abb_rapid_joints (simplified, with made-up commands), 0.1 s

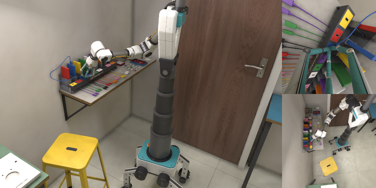R joints 33 15 -60 93 8 -88 70, 628 -44 899, 48 -10 -87, 85 -19 49, 0, tips 0 -4 198, 7 3 200, -6 2 200. Torso joints 521. Base. Camera -278 1327 1737, 27 -81 -52, -94 -34 4
MoveAbsJ [32.8,14.7,-59.6,93.4,7.7,-88.0,70.0], v10, fine, tool0;
g_MoveTo 0.0;
Set_thumb [0.0,-3.7,198.2];
Set_index [6.7,2.7,199.8];
Set_middle [-6.3,2.5,200.0];
Set_torso [521.2];
Set_base [0.0,0.0,0.0];

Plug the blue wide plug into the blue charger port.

MoveAbsJ [32.8,14.7,-59.4,94.3,7.8,-89.0,69.9], v40, fine, tool0;
Set_thumb [0.0,-1.9,197.4];
Set_index [0.1,-0.2,197.3];
Set_middle [1.2,-0.6,196.8];
Set_base [-0.1,0.1,0.0];
